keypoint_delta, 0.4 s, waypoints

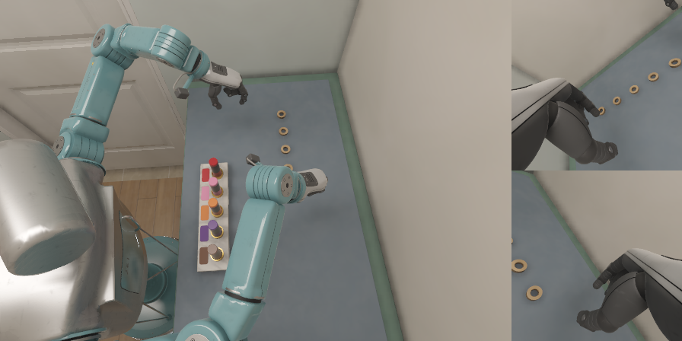R 103 653 250, 0 100 0, 92 0 40, 26, tips 15 18 124, 15 75 125, 6 44 74. L -88 612 505, 0 100 0, -97 0 -23, 31, tips 15 -15 124, 15 -79 125, 6 -43 74. Base. Camera 799, -3 90 44, 100 3 0

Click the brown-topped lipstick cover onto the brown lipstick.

done
